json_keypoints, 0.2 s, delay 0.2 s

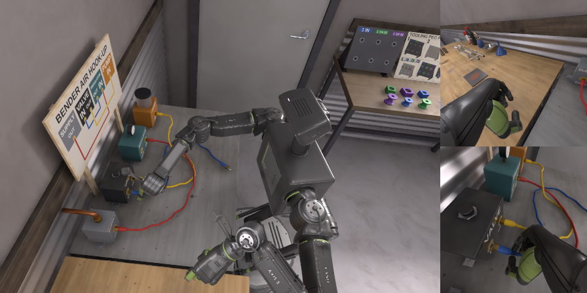R 603 -31 916, 45 12 -89, -33 -90 -29, 4, tips 17 30 106, 19 53 109, 6 44 74, -10 40 66, -22 39 60. L 418 305 1052, 31 -31 -90, -71 -70 0, 12, tips 17 -27 107, 17 -66 108, 6 -44 74, -10 -40 66, -22 -39 60. Base. Camera 459 551 1911, -17 -62 -76, -98 15 9
{"right": {"points": [549.0, -44.4, 1022.7, 607.0, -19.9, 919.8, 599.2, -41.1, 913.1], "thumb": [17.4, 29.9, 106.5], "index": [18.8, 53.4, 108.7], "middle": [5.8, 43.6, 74.3], "ring": [-10.1, 40.4, 65.7], "little": [-21.7, 38.9, 59.7]}, "left": {"points": [381.4, 342.0, 1160.3, 406.7, 293.7, 1052.1, 429.8, 316.5, 1052.2], "thumb": [17.1, -27.4, 106.8], "index": [17.3, -66.2, 107.6], "middle": [6.4, -43.5, 73.7], "ring": [-10.0, -40.3, 65.9], "little": [-21.6, -38.8, 59.6]}, "base": [0.0, 0.0, 0.000]}

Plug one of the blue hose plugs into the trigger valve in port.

{"right": {"points": [549.6, -44.0, 1022.6, 607.2, -21.2, 919.4, 600.5, -39.1, 913.6], "thumb": [18.7, 42.2, 101.4], "index": [21.3, 43.0, 101.3], "middle": [6.7, 43.6, 72.7], "ring": [-10.0, 40.3, 64.6], "little": [-20.8, 38.8, 58.6]}, "left": {"points": [381.8, 342.1, 1160.0, 407.0, 293.8, 1051.9, 430.2, 316.7, 1052.0], "thumb": [17.1, -27.3, 106.8], "index": [17.2, -65.8, 107.3], "middle": [6.4, -43.6, 73.9], "ring": [-10.0, -40.3, 65.5], "little": [-21.0, -38.9, 59.0]}, "base": [0.1, -0.3, 0.000]}
